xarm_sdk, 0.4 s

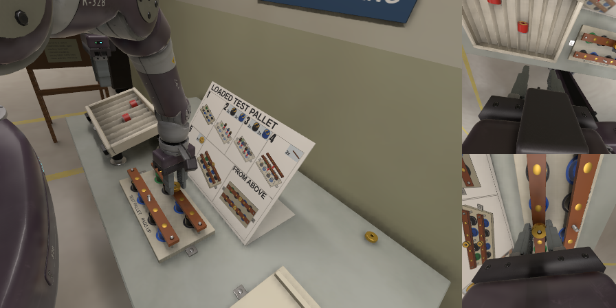R 391 130 67, 0 -1 -100, -99 -14 1, 29. L 320 441 266, 1 0 -100, 0 -100 0, 40. Base. Camera 192 -302 514, 54 61 -57, 79 -60 11
right.set_servo_cartesian([391.1, 129.6, 66.9, 179.7, -0.7, -81.7])
right.set_gripper_position(260)
left.set_servo_cartesian([320.0, 440.8, 265.5, -180.0, -0.4, 0.2])
left.set_gripper_position(363)
base.move(0.0, 0.0, 0.0)

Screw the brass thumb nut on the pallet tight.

right.set_servo_cartesian([394.1, 133.9, 67.3, 180.4, 0.3, -136.8])
right.set_gripper_position(223)
left.set_servo_cartesian([320.0, 441.7, 265.2, -180.0, -0.4, 0.2])
base.move(0.1, 0.1, 0.0)
